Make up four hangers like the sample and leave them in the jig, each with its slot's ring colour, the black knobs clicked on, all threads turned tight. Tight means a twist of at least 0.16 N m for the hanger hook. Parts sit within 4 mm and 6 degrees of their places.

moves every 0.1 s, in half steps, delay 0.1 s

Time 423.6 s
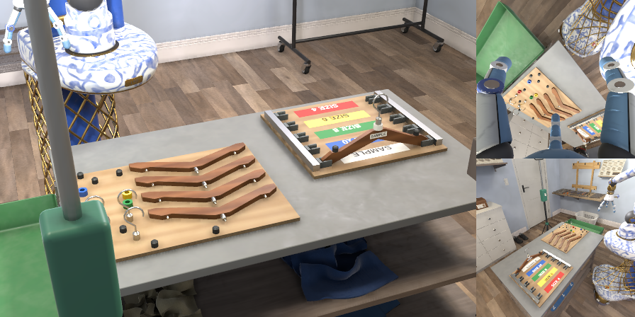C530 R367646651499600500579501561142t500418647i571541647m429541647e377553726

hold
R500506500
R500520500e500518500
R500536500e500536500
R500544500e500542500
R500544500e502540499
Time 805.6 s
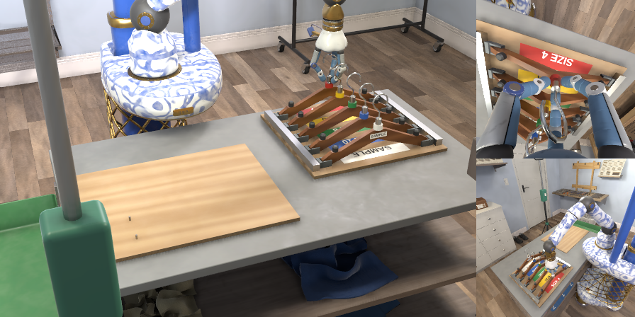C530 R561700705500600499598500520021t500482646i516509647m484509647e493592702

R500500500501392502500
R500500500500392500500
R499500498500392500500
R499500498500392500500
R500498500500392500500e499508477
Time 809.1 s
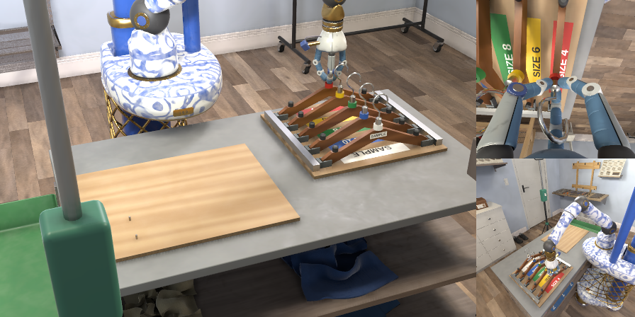C530 R561700705500600500520500598010t500486646i512506646m490507646e492595692

R500500500500608500500i488496494m507490494
R500500500500608500500e500492537
R500500500500608500500
R501500502499608498500
R500500500500608500500
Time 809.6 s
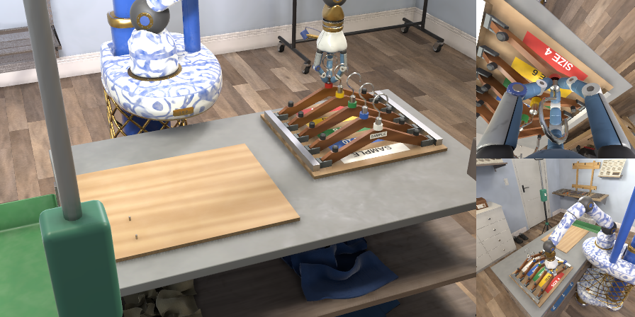C530 R561700705500600500595500532010t500486646i511506646m489506646e493593701

R498500501500608500500i490496495
R498500501498608501500
R500500500498608501500
R500500500500608500500
R500500500500608500500
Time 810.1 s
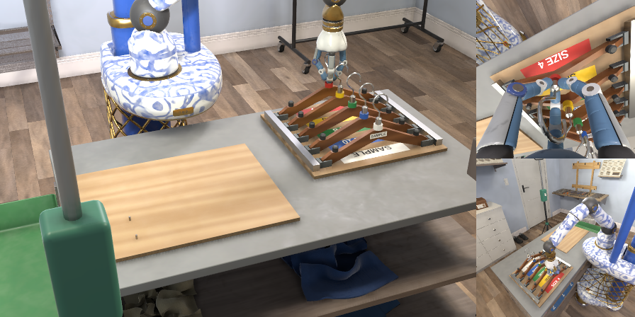C530 R561700705500600499575500434010t500486646i511506646m489506646e493593709

R500502500500606500500
R501502502499608498500
R501500502499608498500
R501502502500608500500t500509496i492494496
R501502502500608500500
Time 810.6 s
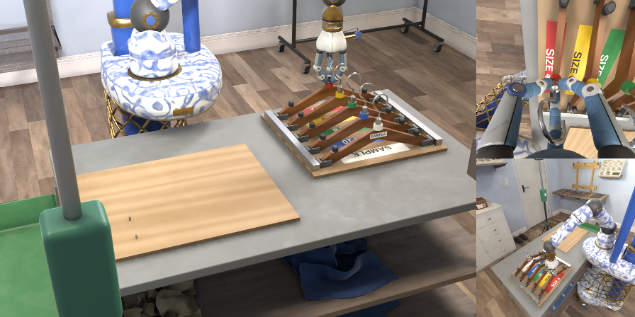C530 R560700704500600500481500402010t500486646i510507646m488506646e493593717

R501502502498608501500
R501502502498608501500e505514539
R501502502500608500500
R501502502500608500500
R503502500500600500500i490493494
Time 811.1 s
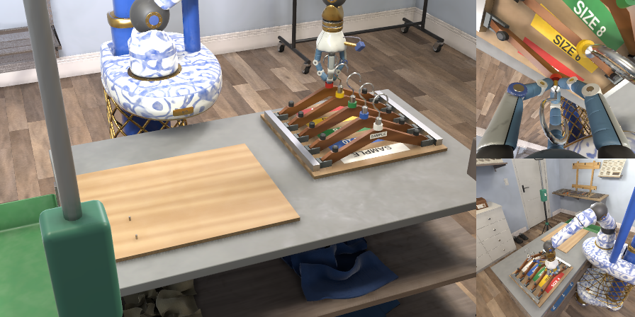C530 R560700705500600500406500467010t500487646i511507647m489506646e493596726

R501502502500564500500
R501502502500526500500
R503502500500508500500
R500502500
Rm510496496
